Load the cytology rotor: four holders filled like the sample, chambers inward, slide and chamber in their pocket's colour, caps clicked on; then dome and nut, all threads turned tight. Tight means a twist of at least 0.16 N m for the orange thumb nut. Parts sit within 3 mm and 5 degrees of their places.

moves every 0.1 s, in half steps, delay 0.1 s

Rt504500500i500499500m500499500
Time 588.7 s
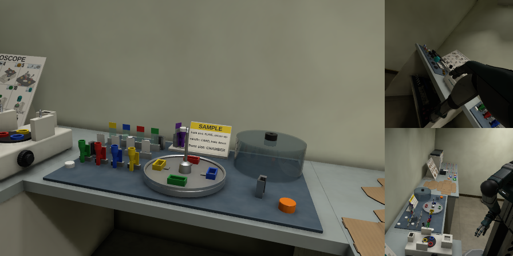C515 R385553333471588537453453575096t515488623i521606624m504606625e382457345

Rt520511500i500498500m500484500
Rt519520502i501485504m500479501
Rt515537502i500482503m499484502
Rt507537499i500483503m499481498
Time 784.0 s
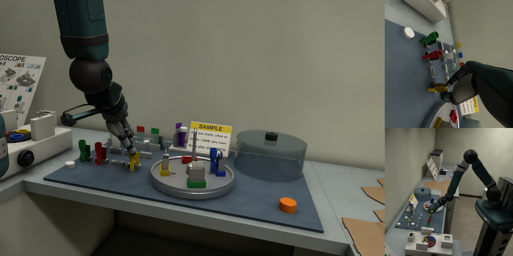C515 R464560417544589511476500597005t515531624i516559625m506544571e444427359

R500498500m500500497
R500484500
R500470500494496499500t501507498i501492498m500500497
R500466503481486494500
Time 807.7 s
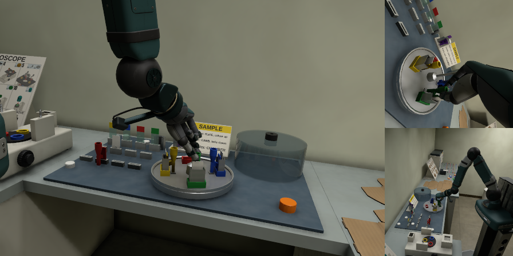C515 R505553397549587503517487598006t515531625i516560627m506544569e461425346

R500500500t500495500i500505500
Rt500493500i499509499m500500502
Rt500495500i499506499
Rt500498499m500500502
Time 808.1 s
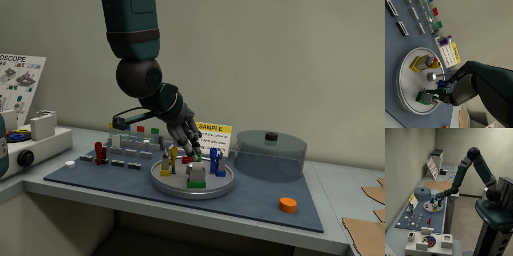C515 R505553397549587503517487598013t515526625i516566626m506544570e461425346

Rm500500502
Rt500498500m500500502
Rm500500502
Ri500499500m500500502
Rm500500502
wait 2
R500482500t499498500
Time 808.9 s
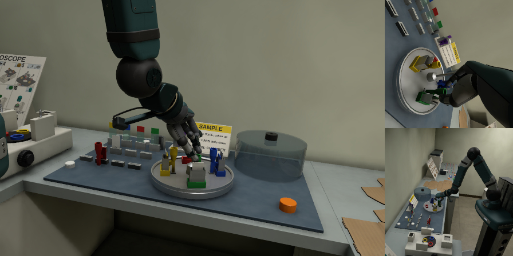C515 R505553397549587503517487598015t515526624i515567626m506543574e461425346

R500464500
R499452498t500501500
R499454498
R500472500
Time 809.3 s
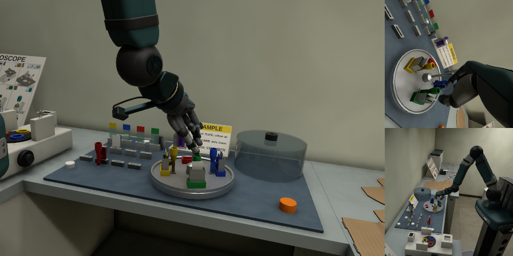C515 R505547397549587503517487598016t515524624i515567626m506543574e457421342

R501490502t500501500
hold
hold
Rt508506501i504496500m499495502
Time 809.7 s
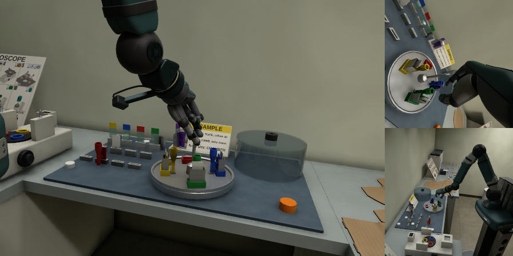C515 R505543397549587503517487598014t515526624i515567626m506543574e455418339

Rt516522496i505481494m499499507
Rt515523495i504481494m500499507
Rt513519494i502481492m500501508
Rt509509496i500483490m500499507
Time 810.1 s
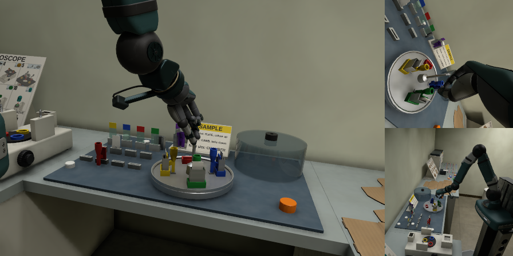C515 R505543397549587503517487598000t528542622i520553622m506541580e455418339

Rm500499506
Ri499490492m500499506
Ri499494493m500499506
Ri499496494m500499506
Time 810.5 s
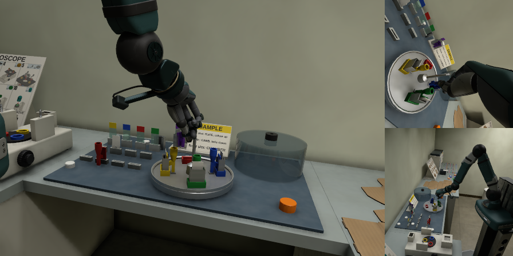C515 R505543397549587503517487598000t537550619i520537612m506540588e455418339

Ri499497494m500499506
Ri500497494m500500506
Ri500497494m500500506
R498496501500500503500i500497493m500501506
R495482514503506510500i500497493m500501506
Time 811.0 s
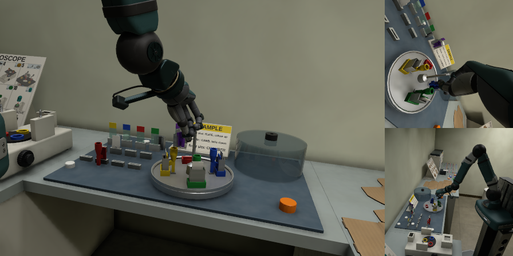C515 R505543397549587503517487598000t538551618i519533605m506539597e455418339

R490466527504512522500i500497493m500501506
R482462547506520535500i500497493m499501506
R474470566507528547500i499497493m499501506
R472482574503534552500i499497493m500502506
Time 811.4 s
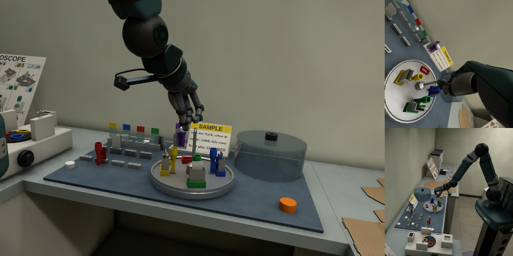C515 R503539401539592502525488596000t539551618i519532601m506540604e452416337

R473492571500538552500i499497493m500502506
R473496569501542549500i500498493m500503506
R475498565497544547500i500498493m499502505
R475498565494546544500i500498493m500502503
